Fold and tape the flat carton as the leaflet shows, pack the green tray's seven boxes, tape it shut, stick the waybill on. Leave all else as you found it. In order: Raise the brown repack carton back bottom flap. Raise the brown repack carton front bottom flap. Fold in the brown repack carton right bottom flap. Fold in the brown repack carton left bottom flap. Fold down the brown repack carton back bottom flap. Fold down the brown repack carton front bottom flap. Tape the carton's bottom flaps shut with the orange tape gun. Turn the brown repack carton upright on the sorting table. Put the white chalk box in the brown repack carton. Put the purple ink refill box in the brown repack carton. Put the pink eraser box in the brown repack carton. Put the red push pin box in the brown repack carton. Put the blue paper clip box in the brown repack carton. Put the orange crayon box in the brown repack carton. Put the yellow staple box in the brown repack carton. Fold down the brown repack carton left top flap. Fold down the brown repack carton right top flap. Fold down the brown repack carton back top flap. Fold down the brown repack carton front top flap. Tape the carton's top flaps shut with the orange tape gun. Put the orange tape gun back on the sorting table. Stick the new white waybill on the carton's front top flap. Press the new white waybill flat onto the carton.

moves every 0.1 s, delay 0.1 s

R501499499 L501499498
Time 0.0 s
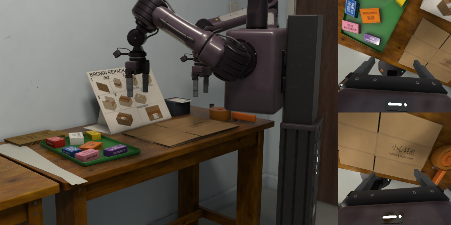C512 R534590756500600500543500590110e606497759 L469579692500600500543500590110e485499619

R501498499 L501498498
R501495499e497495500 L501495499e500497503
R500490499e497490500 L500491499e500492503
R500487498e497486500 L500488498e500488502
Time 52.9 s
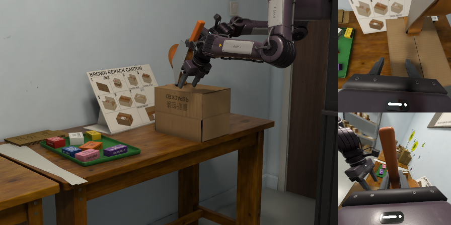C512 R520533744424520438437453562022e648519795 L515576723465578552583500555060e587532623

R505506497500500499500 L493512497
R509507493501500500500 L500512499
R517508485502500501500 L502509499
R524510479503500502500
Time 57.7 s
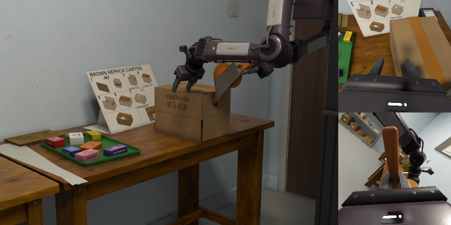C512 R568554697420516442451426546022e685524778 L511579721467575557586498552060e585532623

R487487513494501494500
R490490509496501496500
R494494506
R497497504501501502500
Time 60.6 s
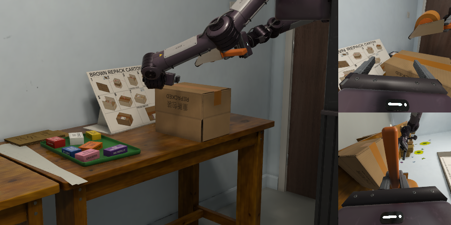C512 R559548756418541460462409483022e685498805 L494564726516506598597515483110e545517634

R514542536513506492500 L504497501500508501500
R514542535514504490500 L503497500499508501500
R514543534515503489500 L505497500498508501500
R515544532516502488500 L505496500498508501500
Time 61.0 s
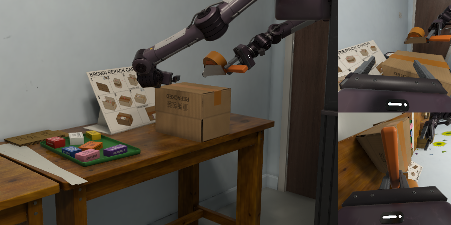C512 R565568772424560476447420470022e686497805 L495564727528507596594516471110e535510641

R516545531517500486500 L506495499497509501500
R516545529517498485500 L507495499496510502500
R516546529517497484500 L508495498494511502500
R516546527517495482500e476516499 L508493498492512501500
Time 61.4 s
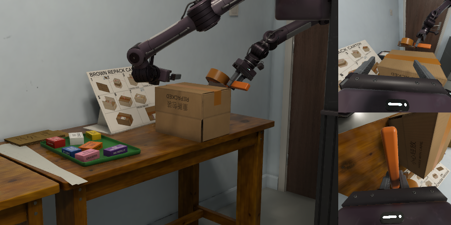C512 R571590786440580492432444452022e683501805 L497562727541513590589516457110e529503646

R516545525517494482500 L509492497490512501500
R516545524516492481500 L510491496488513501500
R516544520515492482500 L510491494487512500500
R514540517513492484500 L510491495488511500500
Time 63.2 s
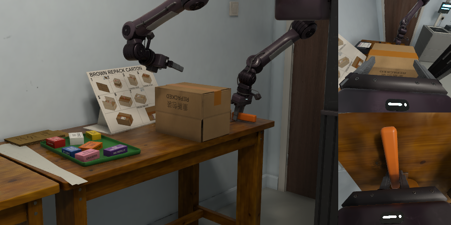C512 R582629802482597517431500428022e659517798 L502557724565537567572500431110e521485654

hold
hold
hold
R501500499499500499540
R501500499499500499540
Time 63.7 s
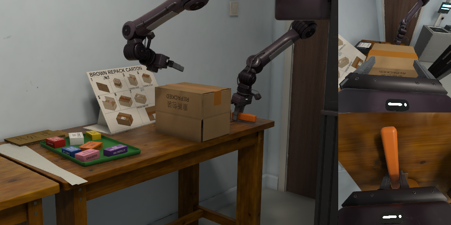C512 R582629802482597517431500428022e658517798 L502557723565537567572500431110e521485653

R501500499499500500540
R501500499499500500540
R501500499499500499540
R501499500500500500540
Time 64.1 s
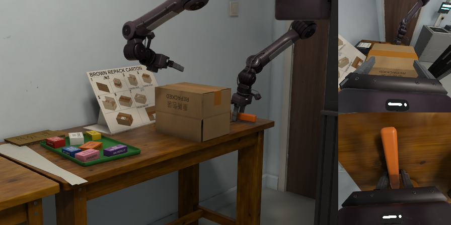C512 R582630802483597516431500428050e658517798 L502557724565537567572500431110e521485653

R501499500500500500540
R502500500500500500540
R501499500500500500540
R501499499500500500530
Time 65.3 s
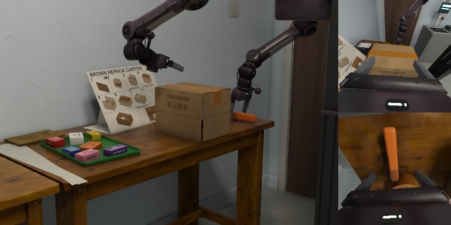C512 R582621802482597515430499428110e661515800 L502557724565537567572500431110e521485653

R496468485485510505500
R494469479479514506500
R492470475474517506500
R490469475472520505500
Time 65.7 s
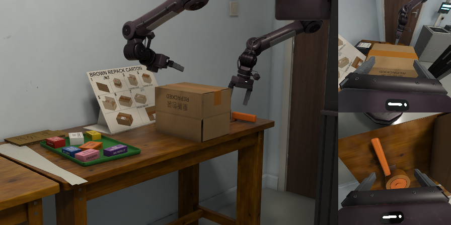C512 R579607794475597494420476445110e667511803 L502557724565537567572500431110e521485653

R489469476473521503500
R488468477473522502500
R486467478472522501500
R483466480472521499500
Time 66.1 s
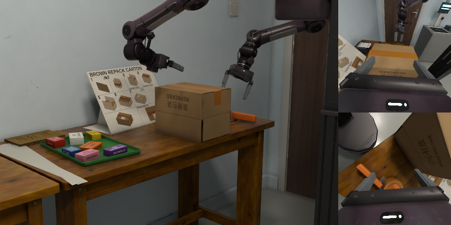C512 R574593784463586465410457489110e670510802 L502557724565537567572500431110e521485653

R480465481472520498500
R479465482472520498500
R476464483472519498500
R472462484471518498500
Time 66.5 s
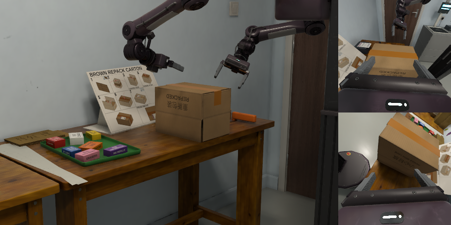C512 R564578776451568445413465535110e670513800 L502557724565537567572500431110e521485653

R471462486471516498500
R470463487472515497500
R473469490477512496500
R481479493484508497500
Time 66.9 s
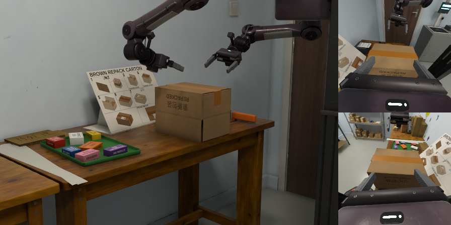C512 R551561771438544435425490565110e666519795 L502557724565537567572500431110e521485653

R489488496491504498500
R497494498
hold
hold
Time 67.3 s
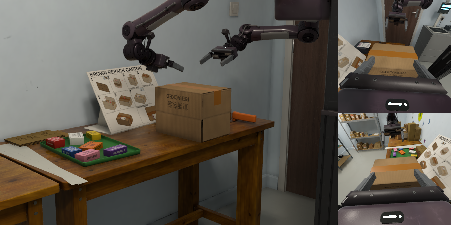C512 R546557769436538433428500570110e662521793 L502557723565537567572500431110e521485653

hold
hold
R501500500
R501503500e496504500 L502502500e500503505
R501508499e496510499 L502507500e500509505
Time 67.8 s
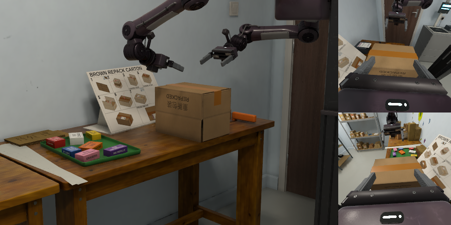C512 R546558770436538433428500569110e662522793 L502557724565537567572500431110e521486653

R501513499e497515500 L503513500e500515504
R501518500e497518501 L502518500e500519504
R501523500e496520500 L502523499e501522506
R501525499e496521500 L502524499e501522507
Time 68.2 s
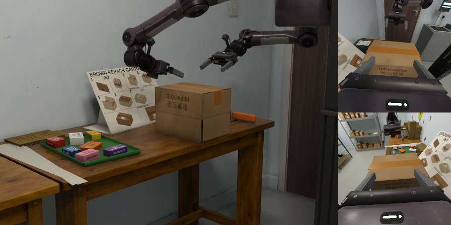C512 R547565770436538433428500569110e662527793 L502564724565537567572500431110e521491654

R501521499e497520500 L502521500e500521505
R501518499e497520501 L502518500e500520504
R501519499e497520501 L502518499e500520504
R502520500e497520500 L502519499e500521504
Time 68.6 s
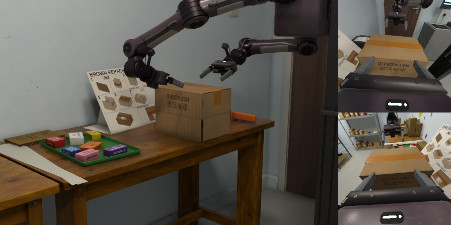C512 R546575769436538433428500569110e662536792 L502574724565537567572500431110e521501654

R501518500e497520500 L502518499e500520504
R501518499e497520501 L502518500e500520504
R501519499e497520501 L502519500e500520503
R501519500e497520501 L503519500e500520503
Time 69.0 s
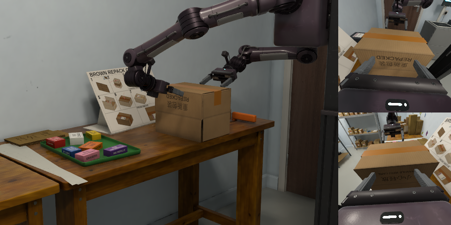C512 R546584769436538433428500569110e662546792 L502583724565537567572500431110e521510654

R501520500e497520500 L502519499e500520504
R501519499e497520500 L502518499e500520504
R501519499e497520501 L502518499e500520504
R501519500e497520501 L502519500e500520504
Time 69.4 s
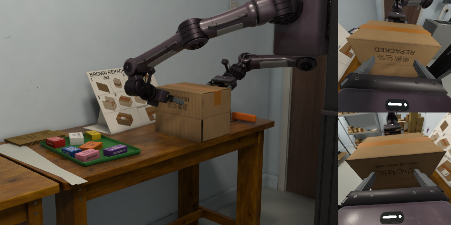C512 R546593769436538433428500569110e662555792 L503592724565537567572500431110e521519654

R501518500e498520501 L502518500e500520503
R501514500e498520501 L502514500e499518501
R501509499e498515501 L502509499e499513500
L502503499
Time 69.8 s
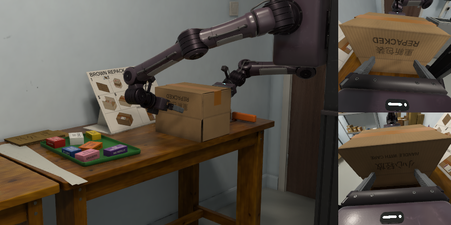C512 R546600770436538433428500570110e662564793 L502600724565537567572500431110e521527654

hold
R502500500
hold
hold
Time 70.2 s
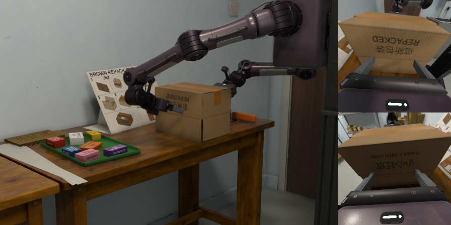C512 R547600769436538433428500569110e662565793 L502600723565537567572500431110e521528653

R498500498 L505500503
R496500496 L507500506500500501500
R493500494 L509500509
R492500492499500500500 L511500511e501505495
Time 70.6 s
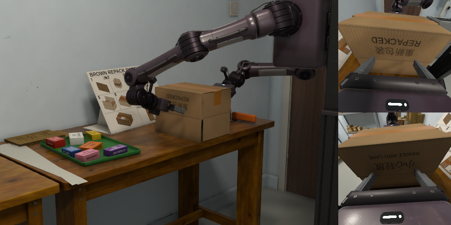C512 R545601768436538433428500569110e661565792 L504601726564537567572500431110e521529653

R492500492 L511500511e501504494
R493499492 L510498509e501504498
R495496493499500501500 L508495507501500499500
R495491492498500503500 L509491507502500498500
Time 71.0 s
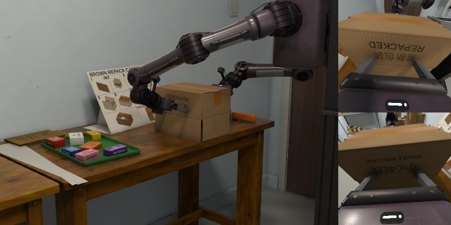C512 R542601766436537433428501569110e658566792 L507601729564538567572500431110e522531650

R495484491495500505500 L510484508505500496500
R495477490492500508500 L510478509508500493500
R494474490489500511500 L510474510512501489500
R494473490487501513500 L510474510514501487500
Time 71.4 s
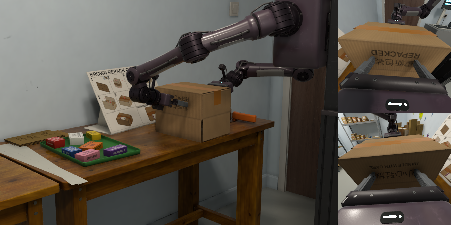C512 R541594766434526430427500569110e658567791 L507593729566527570572500431110e521530648

R494474490489500516500 L511474510516501490500
R494475490495500519500 L511476509518501496500
R495478490507499523500 L510480509522502508500
R495482490518499526500 L510484509525502519500
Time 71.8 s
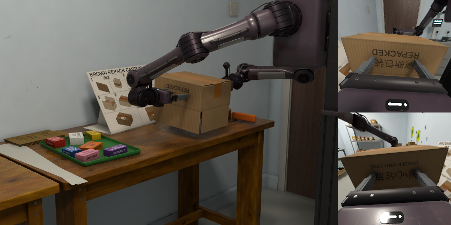C512 R541584766431502428428489569110e659569788 L508583730569503573572511431110e521530649

R494486489523500528500 L508487507526501525500
R492489488525500529500 L506490506526500527500
R488492486526499529500 L503494504526500528500
R486496485526499528500 L501497502526500528500
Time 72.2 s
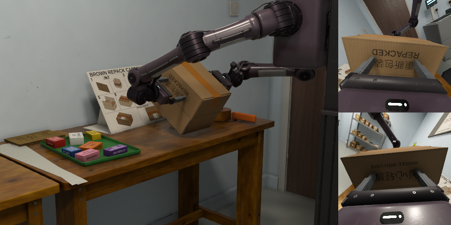C512 R540579765431500428443439555110e660566792 L506578729569501573557562446110e522529643

R488498485525499528500 L502499503526500528500
R491498487526499528500 L505499505526500528500
R494497489526499528500 L507498507526501528500
R495498489526498528500 L508498508526501528500
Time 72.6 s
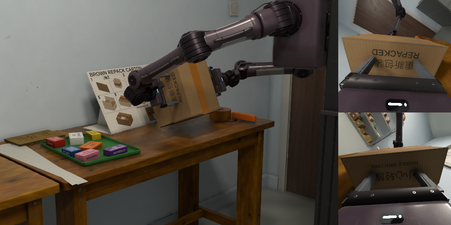C512 R536579763431500428477405522110e658563795 L503578727568501574523595478110e522529638

R493499488526498528500 L506499507526500528500
R490499486526499528500 L503499504526500528500
R488499485526499528500e485498503 L502498503526500528500
R488499485527498528500e483497503 L502498503526500528500
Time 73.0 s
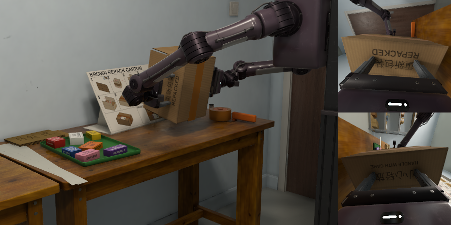C512 R534579762432499427519403483110e657560799 L501579725567500574481597517110e523529636

R491499486527499528500 L504498505526500529500
R494499489526500528500 L507498507526501529500
R496502490526500527500 L509500508526501528500
R496504491527500528500 L510503509526501528500
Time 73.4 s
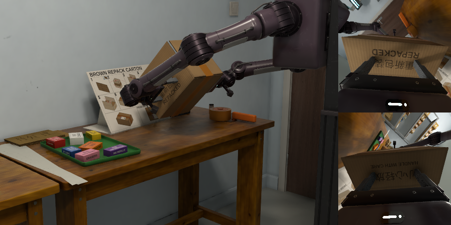C512 R532579760433499426556433450110e654557802 L499579724567501574444566550110e524530635

R496510491527500528500 L510508509526501528500
R496515491526500527500 L511514509525501527500
R496520492521501522500 L511519509521501522500e503516516
R496523492517501516500 L511522509516501517500
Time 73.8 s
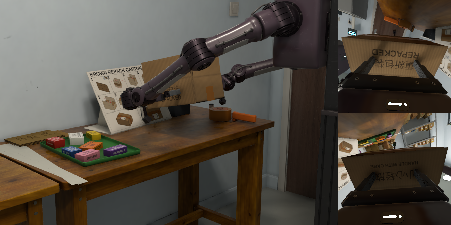C512 R532584760433500426573484434110e653554804 L499584724567501574426516566110e525535637

R497526492513500506500 L511525509506501512500
R496528492511501496500 L510528509496501509500
R496528491512501490500 L509529508490501510500
R496527492514501488500 L509529508487501512500
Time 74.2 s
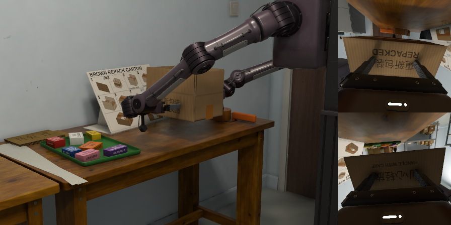C512 R532599761434515426574500433110e650553805 L499598724566514574426500567110e525537643

R496525491514501488500 L509528507487501512500
R496522491512501490500 L509526507488501511500
R496516492507500494500 L509520507492501507500
R496511491503500498500 L509514508497501503500
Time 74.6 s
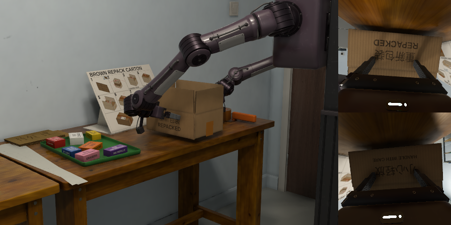C512 R532609761437536431574500433110e647550807 L499608723563535570426500567110e522532645

R497505492 L508509506
R499500495 L506503503
R504496501 L500498498500500500500
R509494507 L495496492
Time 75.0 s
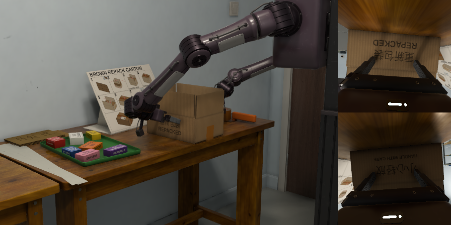C512 R533611761438538431574500433110e646551807 L499611723562537569426500567110e522533647

R512495512 L491495488
R511496510 L493495489
R506498505 L497497493
hold
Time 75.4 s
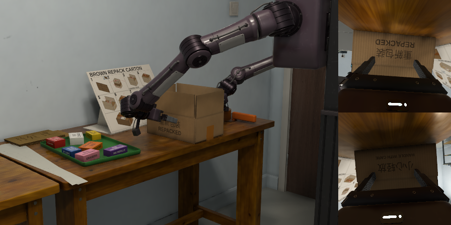C512 R537610765438538432574500433110e650549808 L495609719562537569426500567110e522533646

R501499500 L501499500
hold
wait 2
L501498500
R502499499
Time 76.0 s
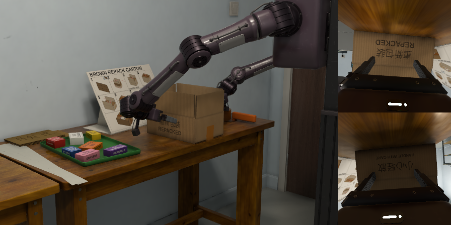C512 R537610765438538431574500433110e650549809 L495609719562537569426500567110e523533646

hold
R501499500
hold
L501499500
R501498499 L501497500
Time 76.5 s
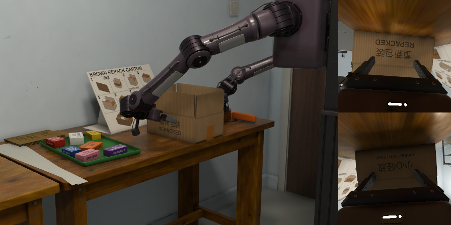C512 R537609765438538431574500433110e650549809 L495609719562537569426500567110e523533647

R501493500e498497498 L502493500e501496504
R501487500e497490498 L502487499e501490504
R502483499e497483499 L502482499e501486505
R502478500e497480500 L502478499e500482503
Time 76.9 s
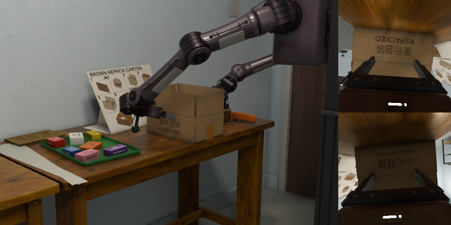C512 R537606765438538431574500433110e651546808 L495606719562537569426500567110e523530647

R501473500e498478501 L502473500e499477501
R501474500e498478501 L501474500e499478501
R501478500e497480500 L502477500e500482503
R501480500e497481499 L502478500e501484504
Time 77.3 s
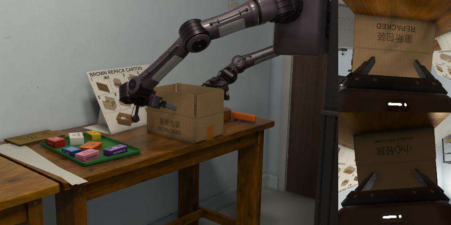C512 R537595765438538431574500433110e651536809 L495595719562537569426500567110e522520646

R501480500e497481499 L501479499e501483504
R501480500e497480499 L502479499e501483504
R501479499e497479499 L502478500e501482504
R501477499e497479500 L502477500e500481504
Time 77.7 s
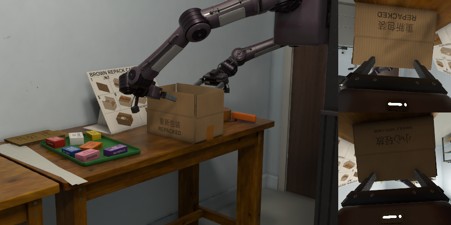C512 R537586765438538432574500433110e651528809 L495586719562537569426500567110e522511646

R501478500e497480500 L502477500e500482504
R502480500e497480500 L502479499e501484504
R502480500e497480499 L502479500e501484505
R501478500e497480499 L502478500e501482505
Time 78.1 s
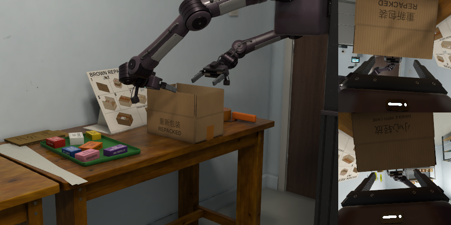C512 R537576765438538431574500433110e651518809 L495576719562537569426500567110e522501646

R501477500e496479500 L502477500e500481504
R501479499e496480500 L502479500e501483504
R501484499e495482498 L501483499e502487507
R501490500e495487498 L502489499e503493508
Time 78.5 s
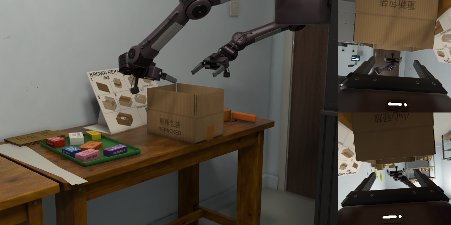C512 R537567765438538431574500433110e651509809 L495567719562537569426500567110e522492646

R501495500 L502495500
L502498500
hold
hold
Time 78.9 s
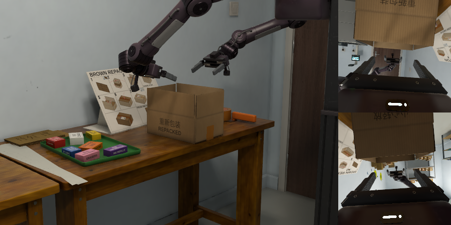C512 R537566765438538431574500433110e650505808 L495566719562537569426500567110e523490647

hold
hold
B500504496
B500510488
B499518478
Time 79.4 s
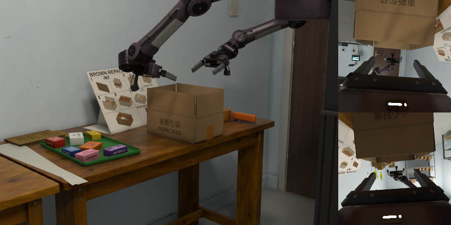C512 R537566766437537432573500432110e651505808 L495566720563537568426500568110e522489647

B499526470
B500533463
B500538456
B500543449
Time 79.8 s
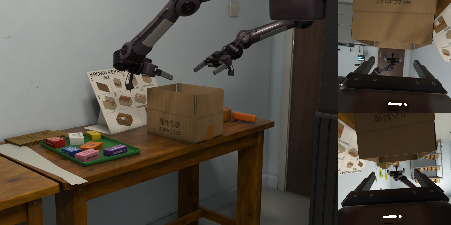C512 R538566765430538439566500425110e655505797 L492566724569537562434500575110e513489648

B501549442
B501553437
B501556433
B501558431
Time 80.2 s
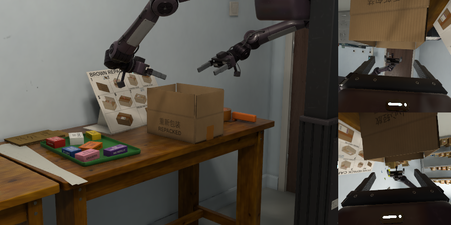C512 R541566764420538453551500414110e661505775 L487566732580537548449500586110e495490654

B502560430
B502561428
B502561428
B501560429
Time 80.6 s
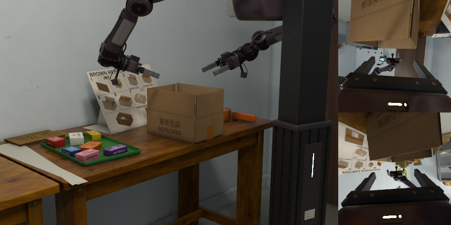C512 R543566762412538471531500405110e663505747 L483566743588537529469500595110e474490665

B501557432
B501554436
B501551441
B501547445
